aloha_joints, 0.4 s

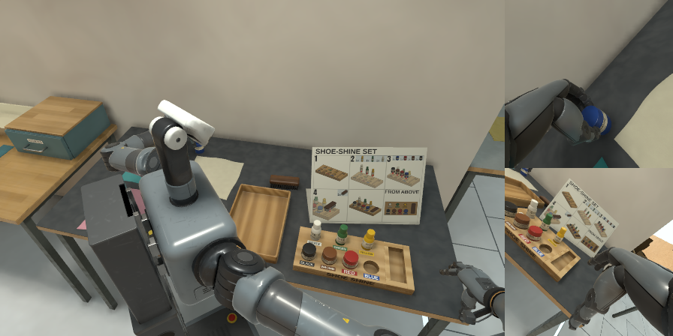R joints 67 83 -90 61 -19 63 87, 614 -415 175, 9 15 -98, 51 84 17, 96, tips 17 -13 122, 29 106 123, 6 107 125, -18 107 121. L joints -47 60 37 97 66 -46 12, 290 730 60, 0 0 -100, -84 -54 0, 39, tips 16 -19 124, 26 -74 125, 6 -74 124, -13 -40 62. Torso joints 635. Base. Camera -29 -545 994, 33 68 -66, 89 -46 -3
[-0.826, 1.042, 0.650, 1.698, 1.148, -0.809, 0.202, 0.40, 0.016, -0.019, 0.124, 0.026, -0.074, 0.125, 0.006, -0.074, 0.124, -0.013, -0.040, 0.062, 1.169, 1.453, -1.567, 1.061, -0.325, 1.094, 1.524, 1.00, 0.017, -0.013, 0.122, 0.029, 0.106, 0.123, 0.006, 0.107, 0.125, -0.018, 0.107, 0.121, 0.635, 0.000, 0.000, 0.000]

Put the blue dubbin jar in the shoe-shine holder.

[-0.852, 1.047, 0.701, 1.731, 1.161, -0.845, 0.212, 0.25, 0.018, -0.030, 0.122, 0.025, -0.067, 0.124, 0.006, -0.068, 0.123, -0.013, -0.041, 0.057, 1.168, 1.453, -1.567, 1.059, -0.323, 1.095, 1.522, 1.00, 0.017, -0.013, 0.122, 0.029, 0.106, 0.124, 0.006, 0.107, 0.125, -0.018, 0.107, 0.121, 0.635, 0.000, 0.000, 0.000]
